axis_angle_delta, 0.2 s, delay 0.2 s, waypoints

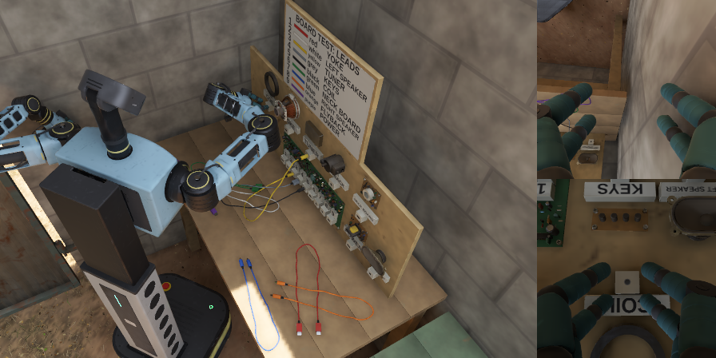R 630 -148 245, 66 -48 -58, 59 81 0, 28, tips 19 -23 131, 19 22 131, -19 22 131, -19 -22 131. L 243 435 197, 42 -23 -88, 50 87 1, 65, tips 19 40 131, 19 -41 131, -19 -41 131, -19 41 131. Base. Camera -553 -729 1318, 60 28 -75, 42 -91 0

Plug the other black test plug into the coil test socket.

right position: -5.7 2.4 -5.2; rotation: 0.52 0.81 0.26 18.7; gripper: 3.0; thumb: 0.0 -0.1 0.0; index: 0.0 0.1 0.0; middle: 0.0 0.1 0.0; ring: 0.0 -0.1 0.0
left position: 0.0 0.0 0.0; rotation: -0.64 0.54 0.54 0.5; gripper: 6.5; thumb: 0.0 0.0 0.0; index: 0.0 0.0 0.0; middle: 0.0 0.0 0.0; ring: 0.0 0.1 0.0
base: 0.0 0.0 0.0
